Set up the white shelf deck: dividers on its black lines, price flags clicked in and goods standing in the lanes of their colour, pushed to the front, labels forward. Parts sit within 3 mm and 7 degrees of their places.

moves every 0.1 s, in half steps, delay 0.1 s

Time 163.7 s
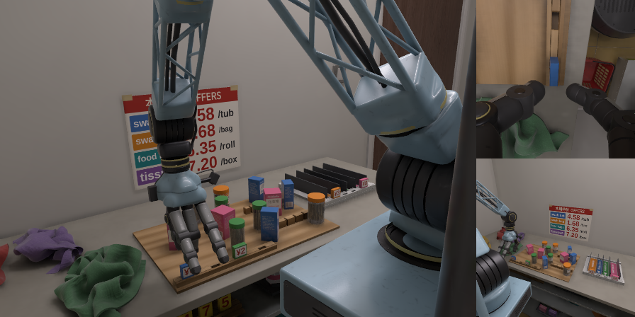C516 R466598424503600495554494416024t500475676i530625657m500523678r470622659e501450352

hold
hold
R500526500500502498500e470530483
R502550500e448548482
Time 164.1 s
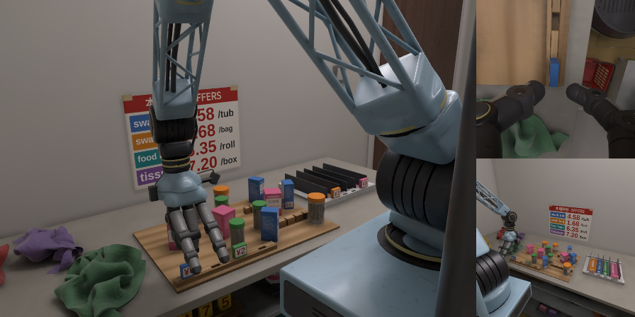C516 R466599424503600494554494416024t500475676i530625657m500523678r470622659e499452351

R500556500e453542493
R500542502
R502524502
hold
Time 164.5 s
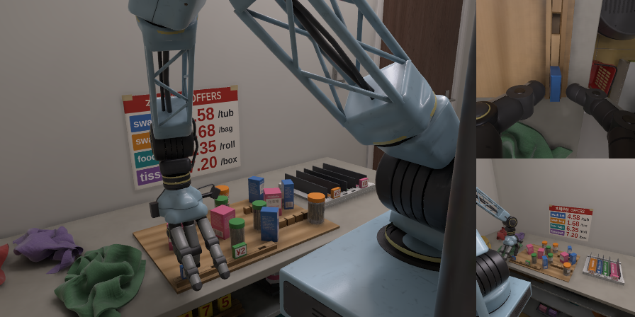C516 R467609424504600494553493415024t500475676i530625657m500523678r470622659e491459351

hold
hold
R500500500t500503500m500496500r500503498
Rt500504500m500495500
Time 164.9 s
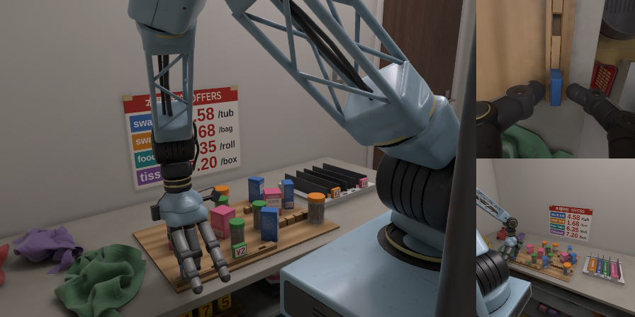C516 R466609424504600494553493415024t500475676i530625657m500523678r470622659e491459351

Rt500504500m500495500
Rt500504500m500495500
Rt500504500m500495500
Rt500504500m500495500
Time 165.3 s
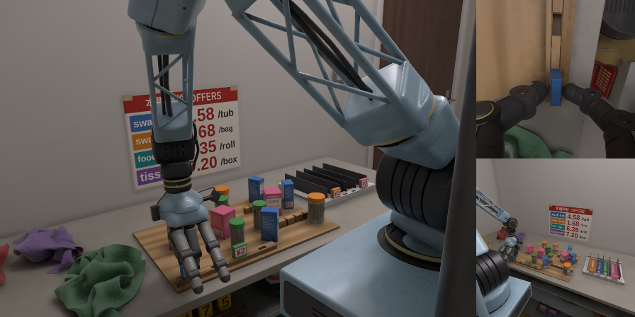C516 R466610424504600494553493415014t500480676i530625657m500517678r470624657e491459351

Rt500504501m500494500
Rt500499500m500498499
Rt500511495i500496503m500481491r500497503
Rt500522488i500493506m500465479r500493506
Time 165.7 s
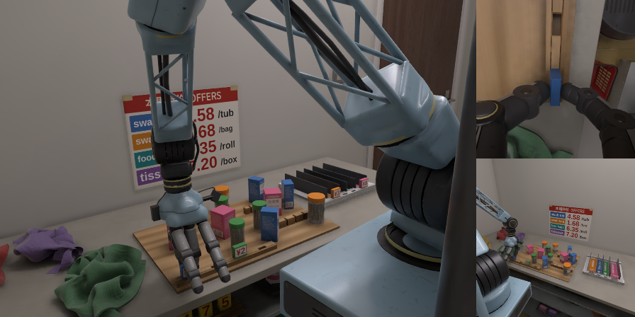C516 R466609424504600494553493415009t500481676i530625657m500514679r470625657e491459351

Rt500531483i500493506m500455470
Ri500492506r500492506
R500486500i500492506r500492506
R502460502i500492506r500492506
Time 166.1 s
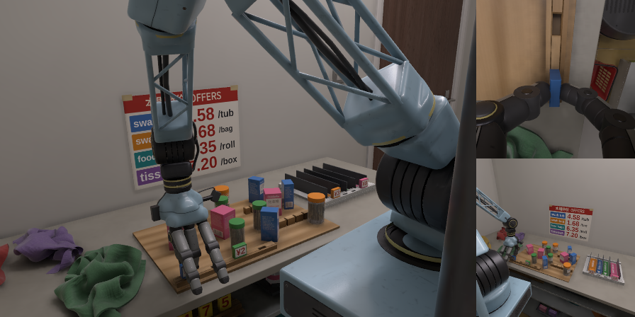C516 R467609424504600494553493415005t500484674i530616664m500512677r470617663e492458350

R514432513i500492505r500492505
R534410530i500492505r500492505
R557410554i500492505r500492505e544464499
R581428571i500492505r500492505e523480509
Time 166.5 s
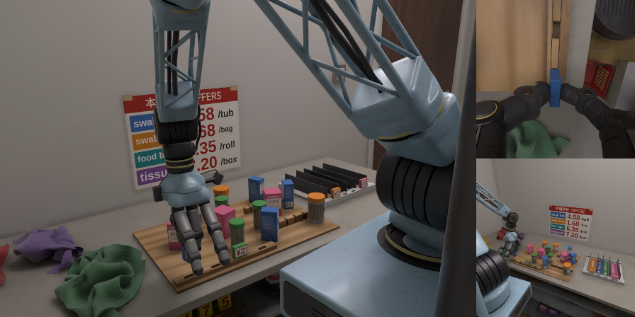C516 R471594428503600494553493415005t500484674i530607670m500512677r470607670e503450350

R592452584500498498500i500492504r500492505e512482537
R599472591
R603484595
R601494591500500496500i500496501r500499500e488498574
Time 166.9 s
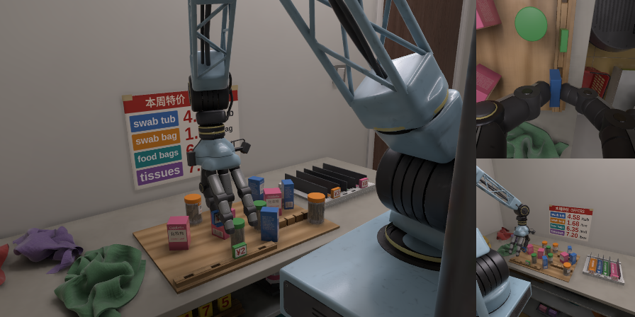C516 R490585446503600494554493416005t500484674i530598675m500512677r470599675e506445362

R599500587e478508573
R594502586e483508576
R592500582r500498501e491504582
R590500580e495506583
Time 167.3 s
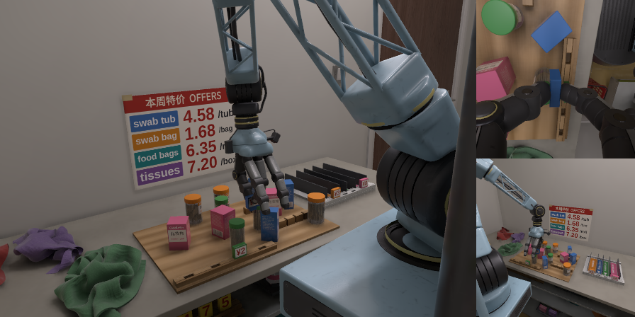C516 R510584464504600493554492416005t500484674i530594676m500512677r470598675e503446379

R586502579500500498500
R583502577
R583500575
R583500573
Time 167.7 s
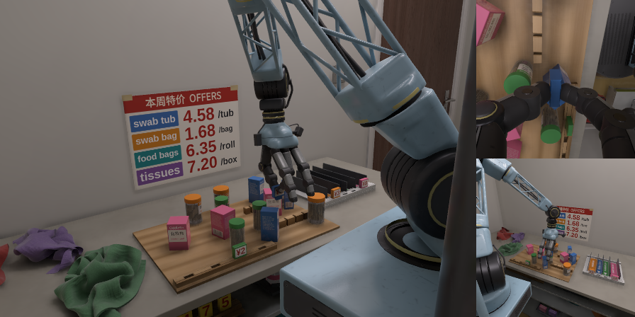C516 R528584480505600492554491416005t500484674i530594676m500512677r470596676e504447397

R583500573502498498500
R583500577
R583500577
R585500577500500500500
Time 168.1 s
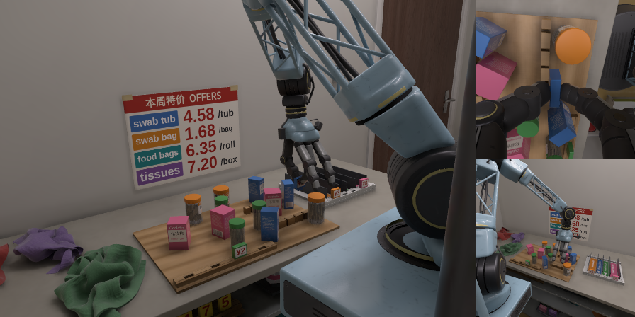C516 R546584496505600492555491417005t500484674i530594676m500512677r470596676e507451416

R585500577
R585502577500500498500
R588504579
R590508580
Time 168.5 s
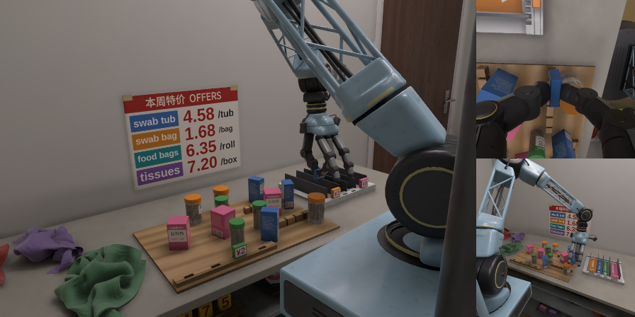C516 R564585513506599491555489417005t500484674i530594676m500512677r470596676e512457435

R592512582e537542592
R587522577500498500500e537548590
R576534570
R554540550
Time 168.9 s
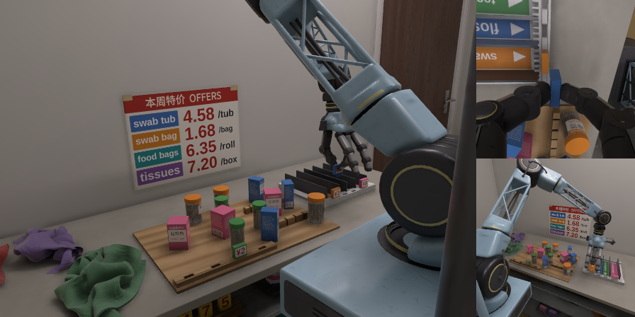C516 R582589530506599490556489418005t500484674i530594676m500512677r470596676e521467455

R529538525
R509524507
hold
hold
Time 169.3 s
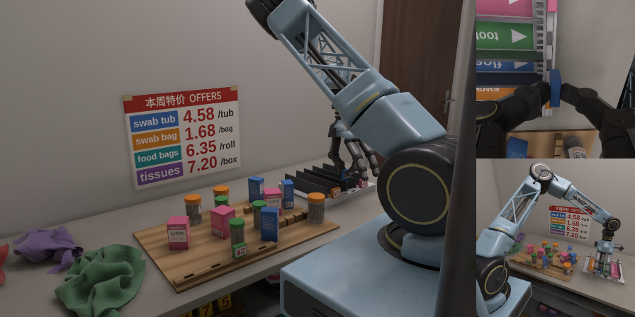C516 R588595535506599490556489418005t500484674i530594676m500512677r470596676e523471461

hold
hold
R498520500504500502500
R498540502506500501500
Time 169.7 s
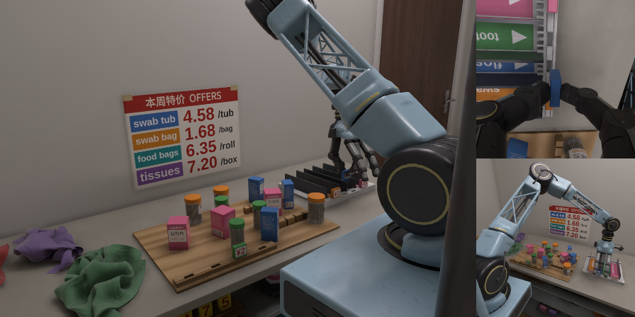C516 R588595535506599491556489418005t500484674i530594676m500512677r470596676e523471461

R498550502504502502500
R500550500
R500540498502500502500
R500526500
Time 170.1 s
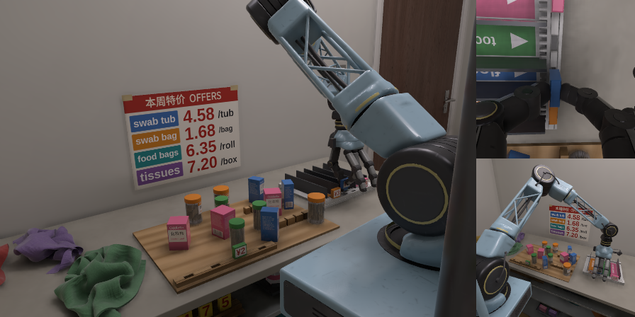C516 R588606535505600493555492417005t500484674i530594676m500512677r470596676e524474464

R500512500
hold
hold
hold
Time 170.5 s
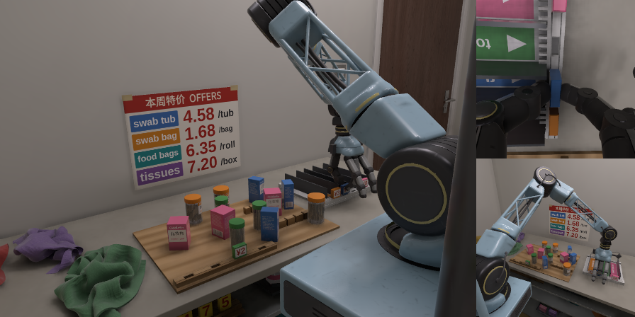C516 R588608535504600494555493417005t500484674i530594676m500512677r470596676e524475465

R498510500
R498524500
R498530500
R498536500
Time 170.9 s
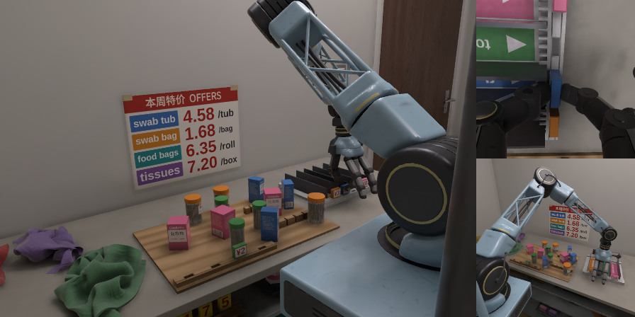C516 R588609535504600495555493417004t500485674i530594676m500512677r470596676e524476466

R498526498
R498512498
R498502498
R498494498
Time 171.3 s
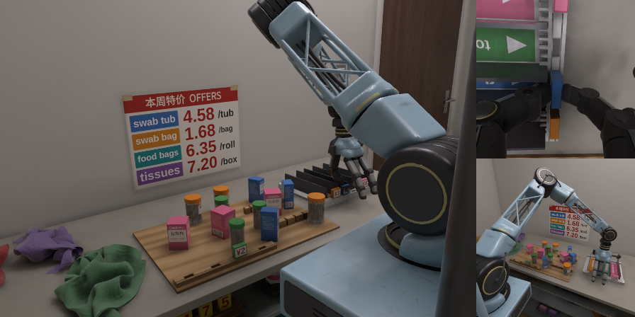C516 R588609535504600495555493417004t500485673i530594676m500513676r470596676e524475465

R498492498
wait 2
Rt500515493m500476488
R498496500t500501500m500499500
Rt500499500m500501500
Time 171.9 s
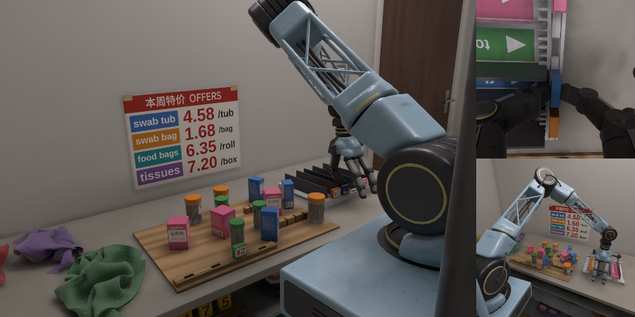C516 R588609535504600494555493417005t500484674i530594676m500513677r470596676e524475465

R498494500
Rt500499499m500499499
R500500498i500502499m500500499r500502499
Rt500495500i500504498m500504499r500504498
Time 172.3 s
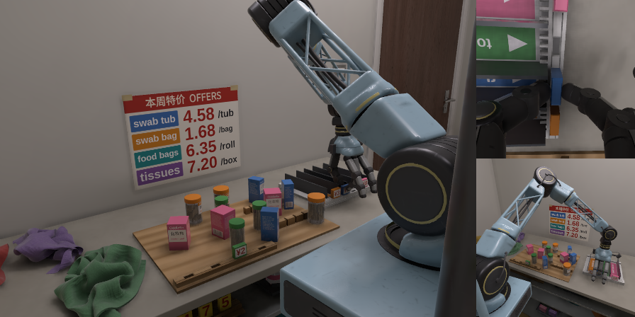C516 R588608535504600494555493417010t500482674i530594676m500516678r470596676e524475465

R500494500t500488501i500514493m500511500r500516491
R500472500t500484501i500522487m500514500r500517490
R498450496t500484501i500520488m500514501r500516490e489480477
R475430479t500486501i500514491m500513501r500513490e478462452
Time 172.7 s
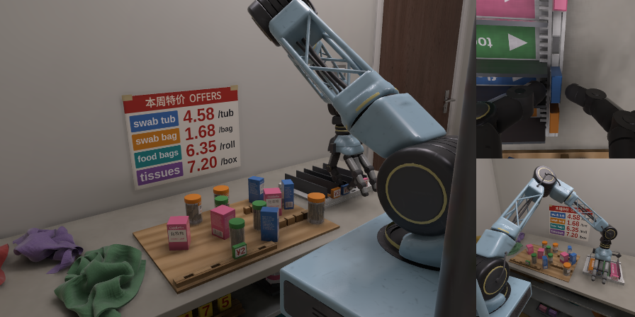C516 R588605535504600494555493417032t500471675i530610668m500526677r470611668e524472462

R449424460i500509493m500509501r500511491
R424436436i500507495m500506500r500508493
R409460424500500500500t500498500r500505495
R402480419
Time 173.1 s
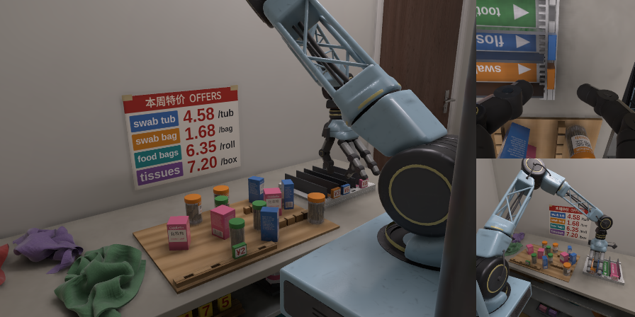C516 R576591525504600495555494417053t500461676i530623659m500537678r470622659e516460444

R402486417i500501499r500502499
R404492420
R407496422500500502500e467474409
R409498424
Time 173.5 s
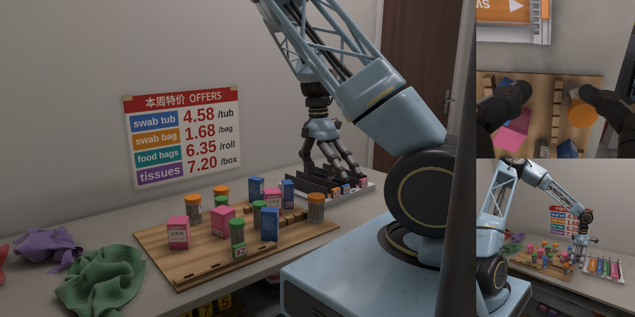C516 R556588508504600496555494417054t500461676i530624657m500537678r470625656e509453424

R411496424
R411496426
R411498428498500502500e503472419
R411498426
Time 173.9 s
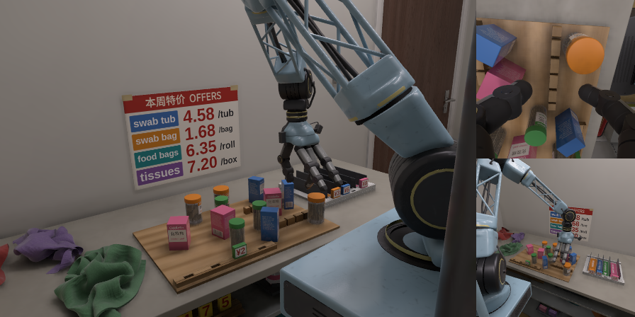C516 R536588492504600497555495417054t500461676i530625657m500537678r470625657e506448405

R415496425
R411498426500498502500
R409498426
R411498424
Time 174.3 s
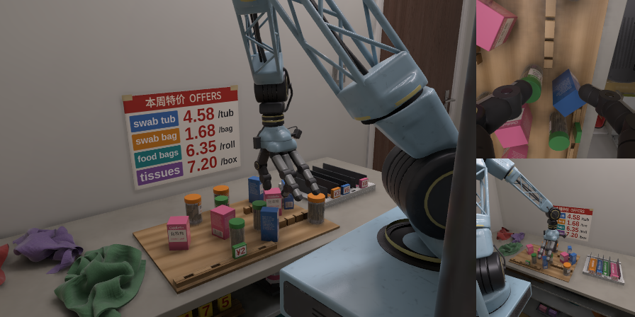C516 R518587476503600497556496417054t500461676i530625657m500537678r470625657e506444387

R411502424
R413504427500500502500
R429508442
R453512459
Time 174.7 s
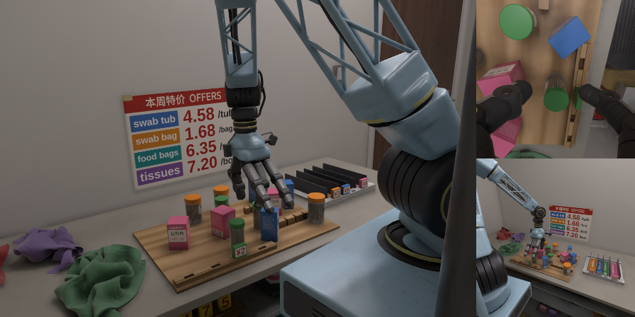C516 R499587460502600498556497417054t500460676i530625657m500537678r470625657e505445372

R475510479
R491504493
hold
R500500502
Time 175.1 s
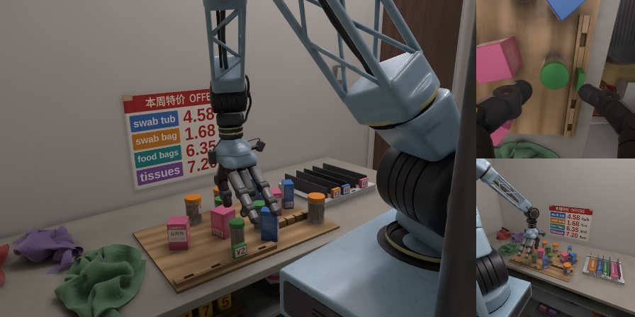C516 R495589456502600498556497417054t500461676i530625657m500537678r470625657e504445370

hold
R500510500
R500524502
R500538502
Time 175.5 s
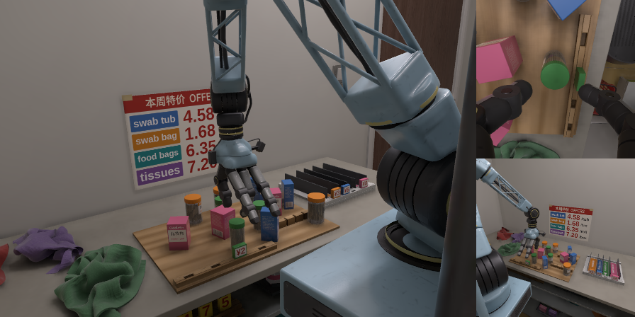C516 R494590456502600497556497417054t500460676i530625657m500537678r470625657e503446372

R500544500
R500542500
R500532500500502502500
R500518500
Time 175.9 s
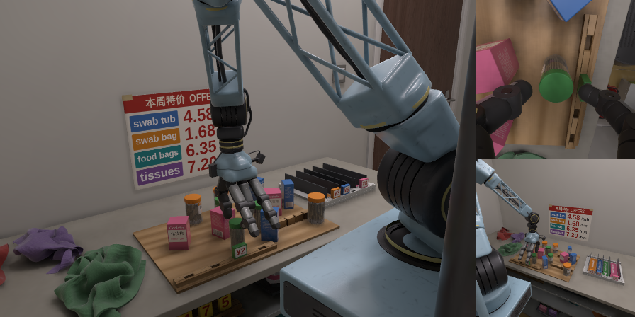C516 R494599457502600497556497417054t500460676i530625657m500537678r470625657e498450376

R502506500500500500500
R500500500
hold
hold
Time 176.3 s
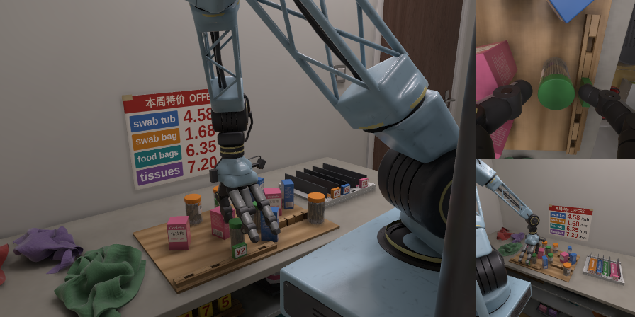C516 R494601457502600497555497417054t500460676i530625657m500537678r470625657e497450376

Rt500504500m500496500
Rt500507500m500493500
Rt500510500m500490500
Rt500502500i500499501m500497500r500499501
Rt500505499i500495504m500492498r500496503
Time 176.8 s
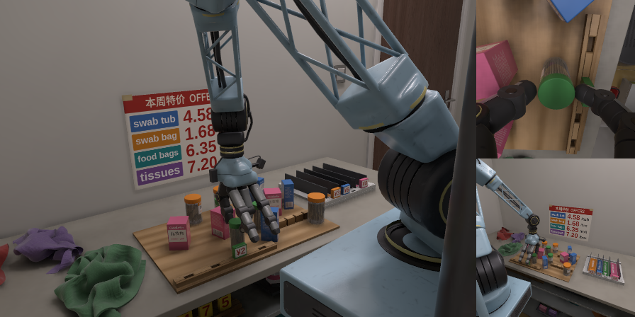C516 R494601457502600497555497417040t500467676i530624657m500530678r470625657e497450376

Rt500502499i500500501m500497499r500499500
Rt500505499i500497503m500492498r500498502
Rt500508498i500493506m500489497r500492506
R509496505t500509498i500492506m500488497r500492506
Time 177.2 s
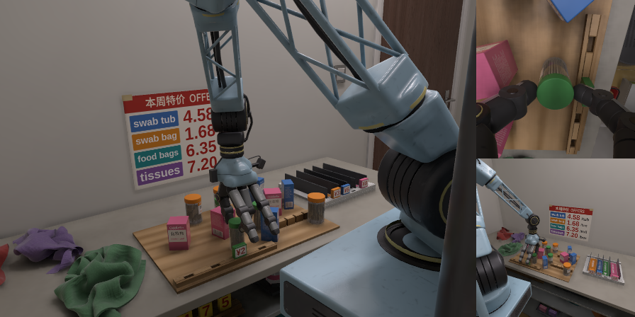C516 R494601457502600497555497417038t500468675i530621660m500529677r470622660e497450376

R522492514i500492506m500488497r500492506
R528496519i500492506r500492505
R526504517i500492505r500492505
R517508510i500492505r500492505
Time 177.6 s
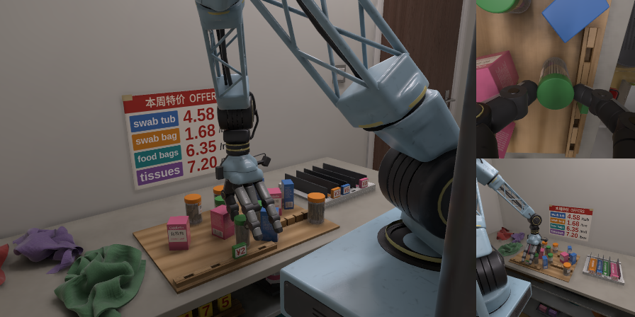C516 R499600460501600497555497417037t500468675i530611668m500529677r470610668e499449380

Ri500492505r500492505
R502500502i500492505r500492505
Ri500492504r500492504
Ri500495502r500491504
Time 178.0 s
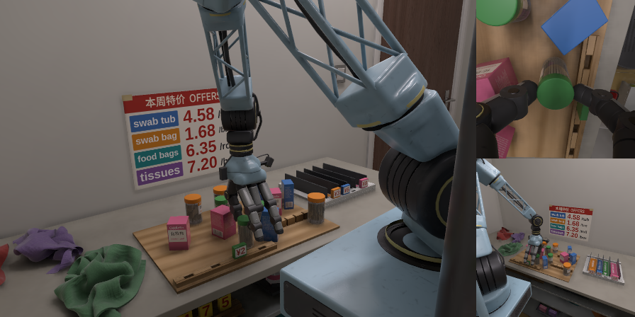C516 R500601460502600497555497417037t500468675i530601674m500529677r470601673e498449381

hold
Rt500506499i500499500m500491498r500498501
R500502500t500502500i500501500m500497500r500503499
Rt500499500m500501500r500504498
hold
R500500500t500499500m500501500
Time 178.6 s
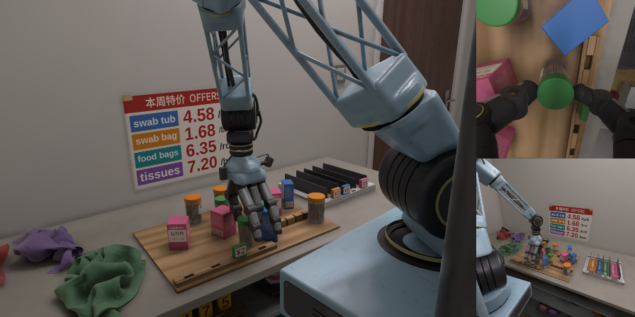C516 R500601460502600497555497417040t500467676i530600674m500530678r470599674e498450381

Rt500499500m500501500
R500500500t500496500m500503500
Rt500496500m500504500
R500494500i500501499m500503500r500502499
R500476500i500513492r500513493
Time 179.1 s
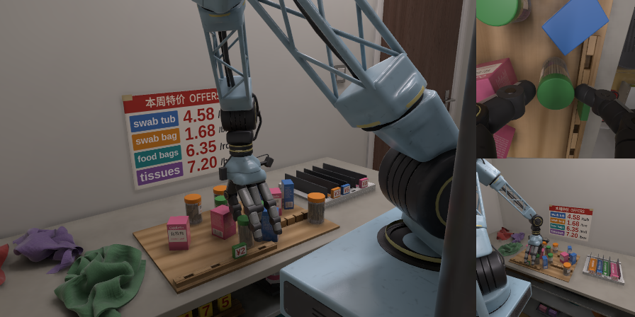C516 R500601460502600497555497417047t500464676i530600674m500534678r470600673e498449381

R499458494i500516490m500501500r500518490
R495444476i500516490r500515491
R491438459498502498500i500514489r500513490e541472437
R485458439i500510492r500508493e531482434
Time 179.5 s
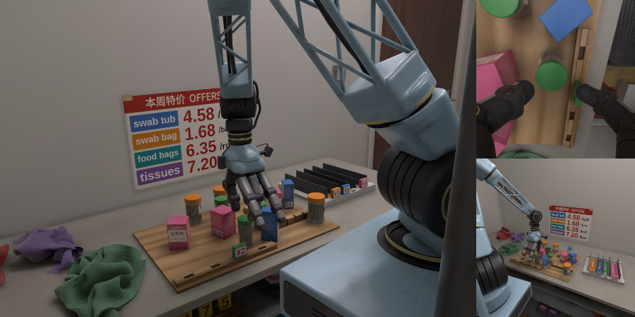C516 R499590456502600497555497416048t500463676i530617664m500534678r470617663e506444372

R482492428496504496500i500507494r500507494e517494440
R485514437e503502459
R489520459i500502498
R496516482
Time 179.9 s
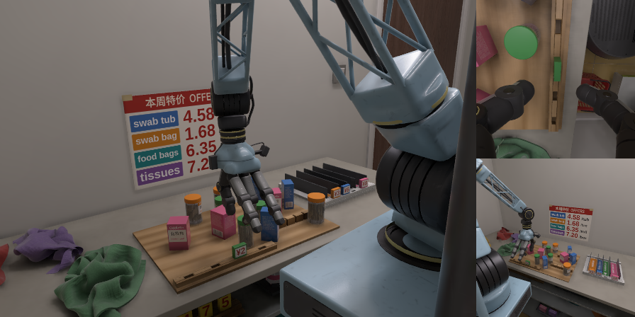C516 R496590443503600495553495415048t500463676i530624658m500535678r470624657e508443362

R499508494
R500500500498500500500
hold
Rt500501500m500499500
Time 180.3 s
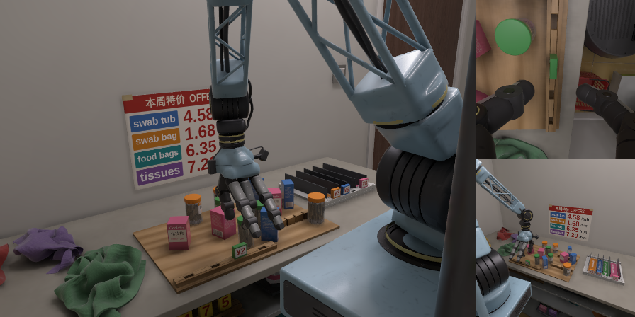C516 R496591443503600495553494416048t500463676i530625657m500535678r470624657e507444363

R500500500t500504500m500496500
R500502500t500508500m500492500
Rt500511500m500490500
Rt500502500m500498500
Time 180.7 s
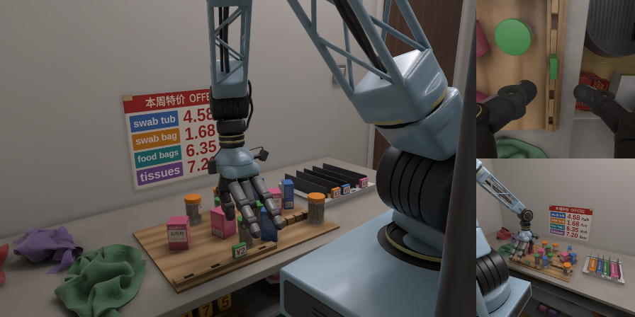C516 R496591443503600494553494416036t500469676i530625657m500528678r470624657e507444363

R500516500t500505499i500496503m500493498r500496503
R500542500t500501500i500501500m500499500r500500499
R500566500m500500501r500501499
R500578500500502500500t500503500i500501500m500497500r500501499
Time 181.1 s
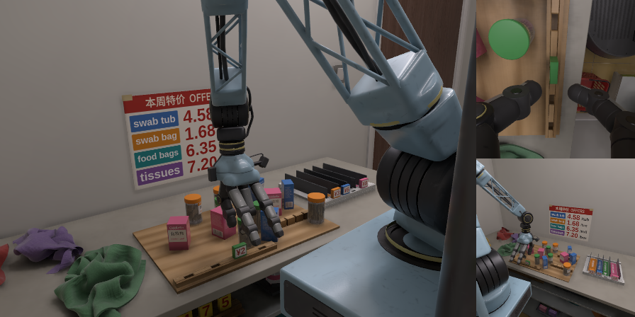C516 R496599443503600494553493416030t500472675i530624657m500525678r470623658e502447367

R502566500t500500501i500501500m500501500r500502499
R502548500t500503500m500497500
R502524500i500499501m500496499r500500501
Rt500501500i500499500m500500501r500499500
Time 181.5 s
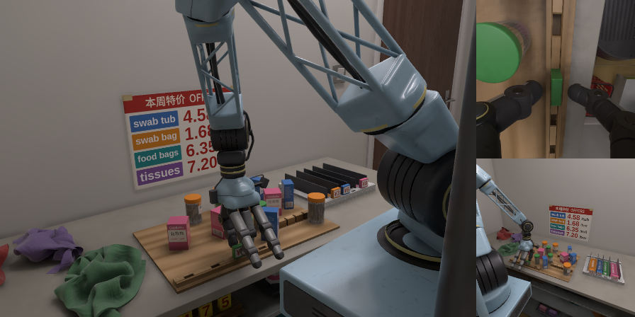C516 R496610443504600494552493415026t500474676i530624657m500523678r470625657e494453372

Rt500501500m500500501
Rt500504499i500499500m500496499r500499501
Rt500501500i500503497m500499500r500501499
Rt500504500m500496500
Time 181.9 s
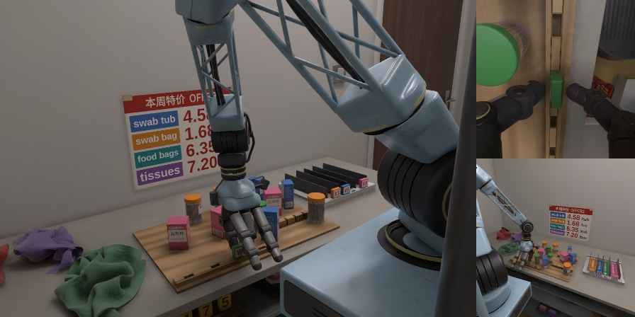C516 R496610443503600494552494415021t500476675i530619662m500521677r470624657e494452373

Rt500504501m500497501
Rt500504500m500496500
Rt500505500m500495500
Rt500505500m500495500
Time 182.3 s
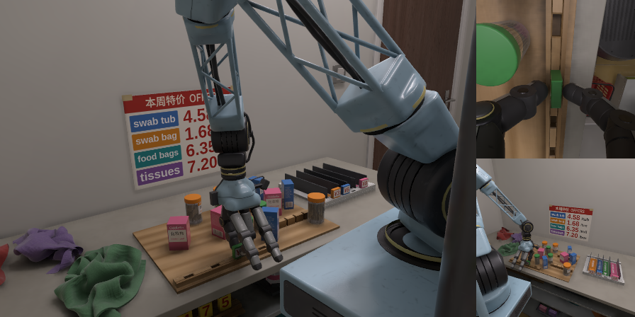C516 R496610443503600494552494415014t500480676i530620661m500517678r470624657e494452373

Rt500505500m500495500
Rt500505500m500495500
Rt500503498m500494497r500500501
Rt500515493i500502498m500476488r500497503
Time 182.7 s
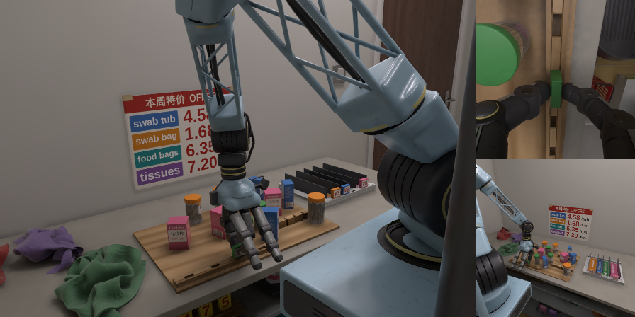C516 R496610443503600494552494415008t500483676i530620661m500515679r470625656e494452373

Rt500526486i500498502m500460475r500494505
R500500500t500530483i500494504m500455470r500493506
R500498500i500493505m500456471r500492506
R500480500t500529484i500493505r500492506
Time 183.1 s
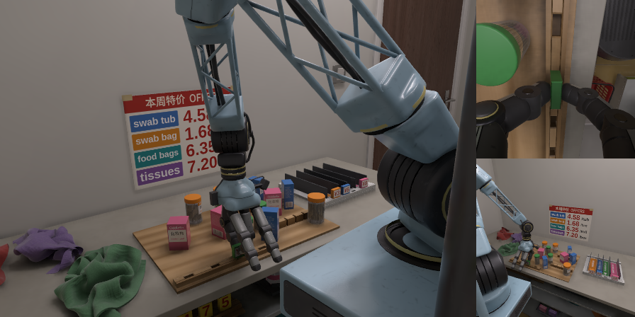C516 R496610443503600494552493415005t500485675i530614666m500513677r470618662e494452373

R500454500i500492505r500492506
R511426511i500492505r500492505
R527406525i500492505r500492505
R552412550498500498500i500492504r500492505
